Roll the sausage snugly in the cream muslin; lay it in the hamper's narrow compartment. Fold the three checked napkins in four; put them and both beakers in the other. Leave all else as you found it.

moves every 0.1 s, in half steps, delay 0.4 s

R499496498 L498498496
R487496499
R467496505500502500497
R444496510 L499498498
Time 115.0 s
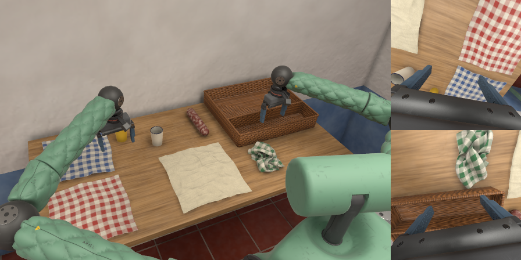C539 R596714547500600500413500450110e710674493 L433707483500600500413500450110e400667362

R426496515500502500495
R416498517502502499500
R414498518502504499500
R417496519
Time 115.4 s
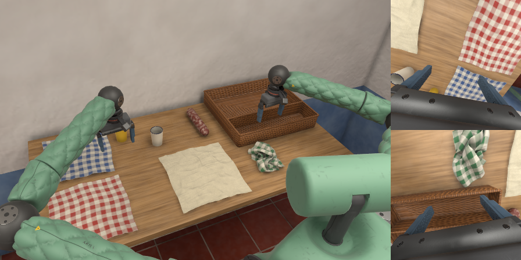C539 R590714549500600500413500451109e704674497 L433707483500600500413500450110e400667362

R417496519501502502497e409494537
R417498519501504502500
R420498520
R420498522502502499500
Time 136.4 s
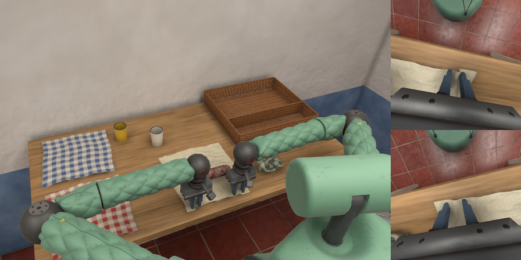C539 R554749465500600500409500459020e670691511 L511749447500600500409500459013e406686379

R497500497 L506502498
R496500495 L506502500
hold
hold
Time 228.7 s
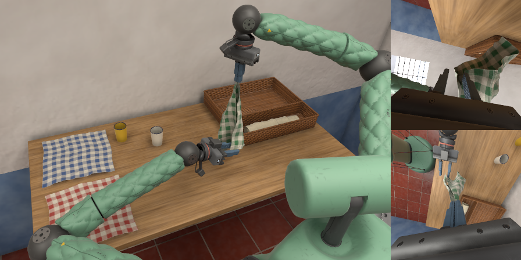C539 R544639500500600500419500559001e665620499 L547703480584528547451500587033e407708374

L499502498500500500478e500504500
hold
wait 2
L503498497500500500489
hold
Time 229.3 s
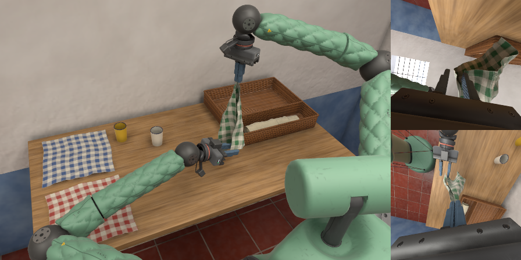C539 R544639500500600500419500559001e665621499 L547703480584528547451500587011e407707374

hold
hold
hold
hold
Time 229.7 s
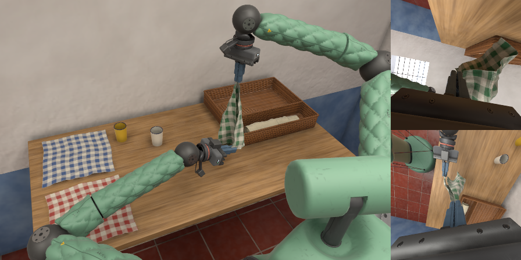C539 R544639500500600500419500559001e665620499 L547703480584528547451500587002e407707374

hold
hold
hold
hold
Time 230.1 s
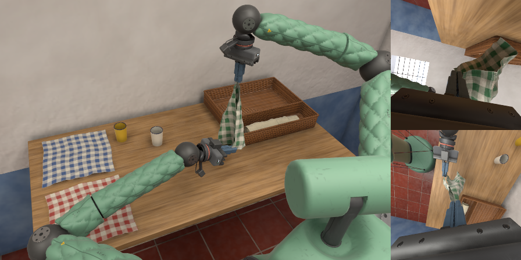C539 R544639500500600500419500559001e665620499 L547703480584528547451500587002e407707374

hold
L491492493497500503500
R501498497500504500500 L478488488495500509500
R503498497500506500500 L466482481494500511500
R503496497500506500500 L460478477493502514500
R503496497500508500500 L458474476492502516500
R503496497500508500500 L456474477492502516500
R505498496500506500500 L457474479492502516500e486462477
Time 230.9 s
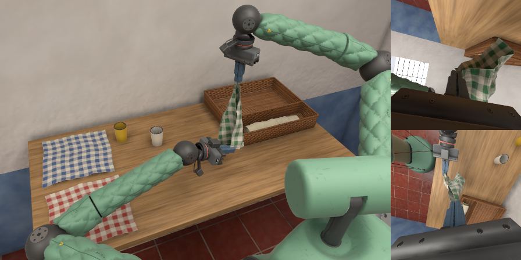C539 R544639500500600500420500560001e665620499 L544702479582532547451500587002e405704371

R505498496500508500500 L457472481491502515500e491464482
R505496496500508500500 L457470481491502515500e491466482
R505496496500508500500 L459470480492502516500e491468484
R504498494500508500500 L459470480491502519500e493464488
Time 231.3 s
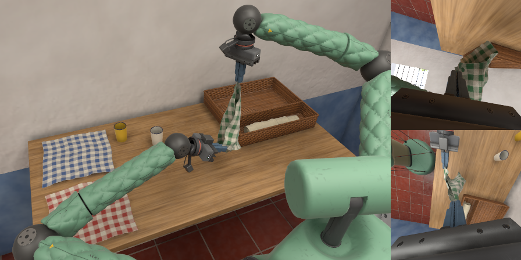C539 R545639500500600500424500565001e666620499 L534697475579544543452500588002e401695365

R506498493502510499500 L457468481489502520500e498458494
R508500493502512499500 L454464482489504520500e498456494
R508502493501514502500 L455462484489504522500e499460498
R510504492501514502500 L453458485489502522500e499460498
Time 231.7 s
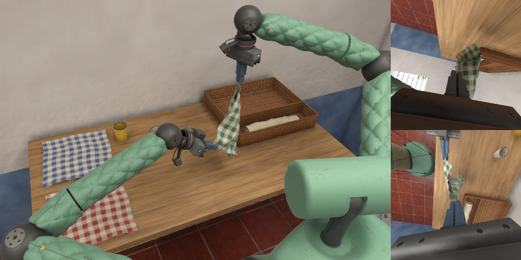C539 R546639499500600499428501569001e667620498 L525692471574555539453500588002e399686361

R511506489500512500500 L455458484489502522500e503458503
R510508487500512500500 L455458484489504522500e503456503
R510510487500512500500 L460460486489504522500
R510508487500514500500 L462460487489502522500
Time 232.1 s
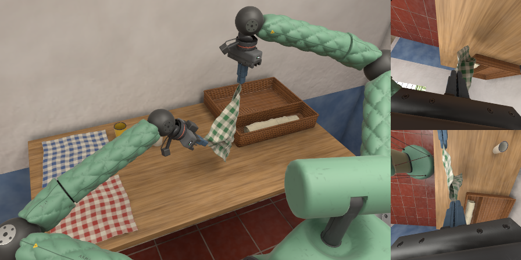C539 R547640498500600500434500575001e669619497 L515684467565569533455500589002e398676359

R509512485500514500500 L471466486488502522500
R509512485500512500500 L478470488489502522500
R511514485500512500500 L483472490489502522500
R511516485500512500500 L485474491491502521500
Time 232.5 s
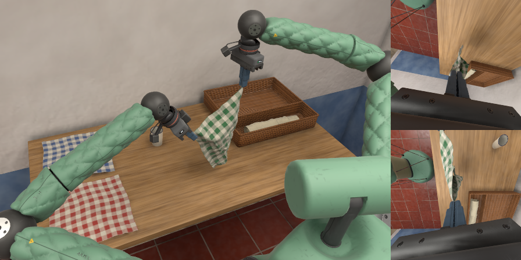C539 R549642496500600500442500581001e671620497 L505676465554580526457500590002e399666358

R510522483500512500500 L487474488491502521500
R508526484500512500500e503508503 L487476488489500522500
R509530481500510500500e505508502 L487476490489500522500
R509530481498510501500e506512504 L490478491491500521500
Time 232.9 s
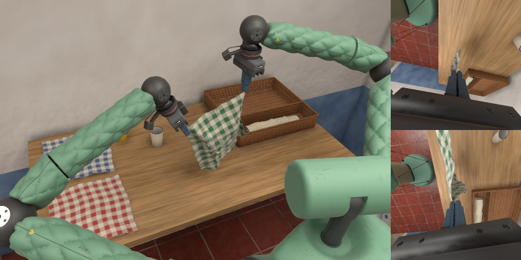C539 R551646493500600500450500586001e673621496 L500670463541590518458500591002e401657362

R509534479498512501500 L492480490491502521500
R509534481500510500500 L494484490491502519500e515468522
R509532481500508500500 L494486492492500516500
R507522484500508500500 L497488493495500513500
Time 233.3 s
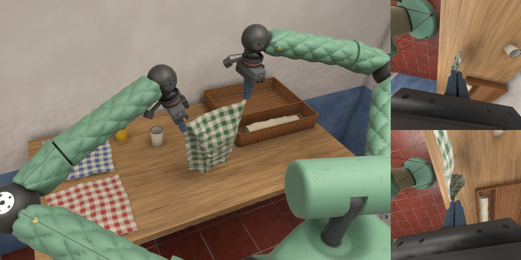C539 R553652490500600500457500590001e676622496 L497665461526596512459500591002e404649365

R504516488500506500500 L500492494496502510500
R501508493
L498496496
hold
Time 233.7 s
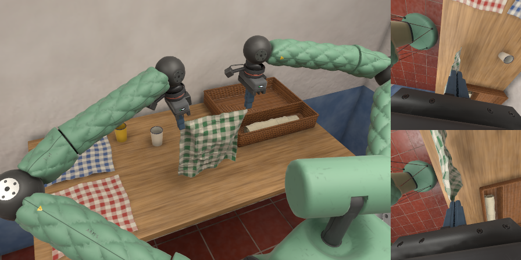C539 R554660486500600500464500593001e679624496 L496662460513599505459500591002e407642368

hold
hold
hold
hold
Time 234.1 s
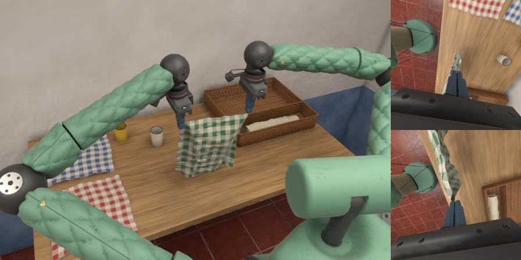C539 R555662485500600500466500594001e679625496 L496662459510599504460500592002e408641369

hold
hold
hold
hold
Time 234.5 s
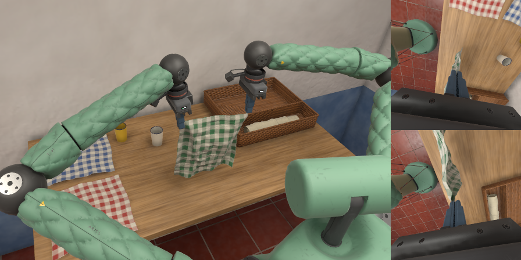C539 R555662485500600500466500594001e679625496 L496662459510599504460500592002e408641369

hold
hold
hold
hold
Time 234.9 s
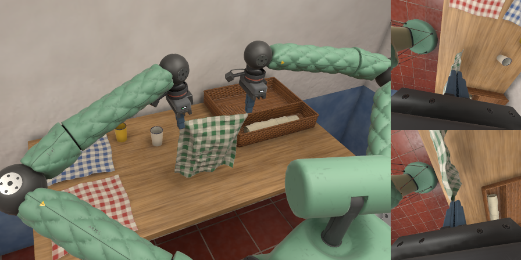C539 R555662485500600500466500594001e679625496 L496662459510599504460500592002e407641369

hold
hold
hold
hold
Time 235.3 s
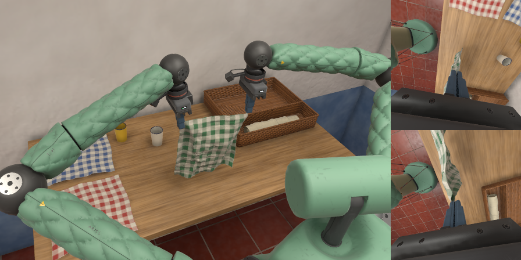C539 R555662485500600500466500594001e679625496 L496662459510599504460500592002e408641369

hold
hold
hold
hold
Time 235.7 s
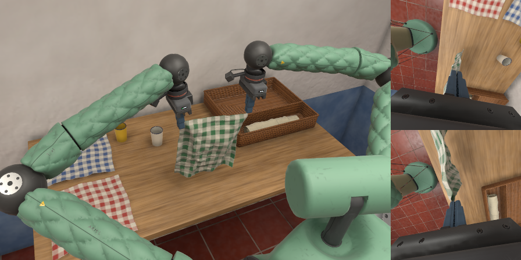C539 R555662485500600500466500594001e679625496 L496662459510599504460500592002e408641369

R501500497 L500502496
R504504498 L498506494
R508508499 L495510493499500503500
R508510499 L495510493
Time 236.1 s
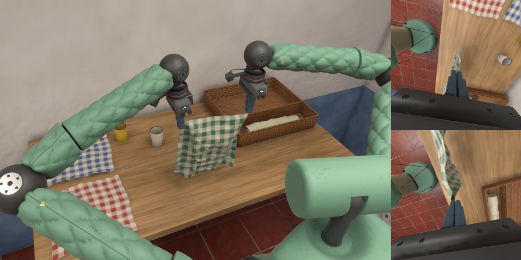C539 R555662485500600500466500594001e679625496 L496662459510599504460500592002e408641369

R508512499 L495512493499500503500
R508514499 L494512492
R508512499 L494512492499500503500
R507510497 L495510493
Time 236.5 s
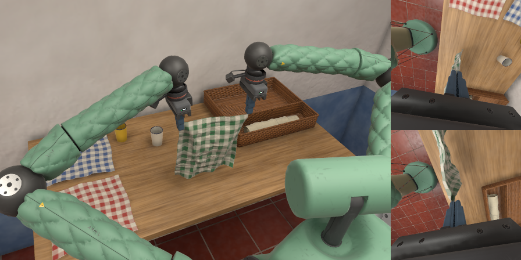C539 R556664486500600500466500594001e680626497 L495664459509600504460500592002e407642368

R507506497 L496508495
R506504500 L496504495
hold
L498498494
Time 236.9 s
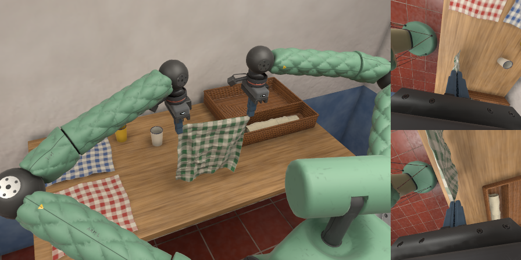C539 R557667486500600500466500594001e682628497 L494667458507600503460500591002e406643368

hold
hold
hold
hold
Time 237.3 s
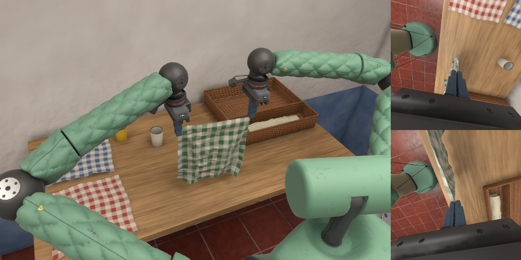C539 R558668486500600499466500594001e683629497 L494668457507600503460500592002e406644367

hold
hold
hold
hold
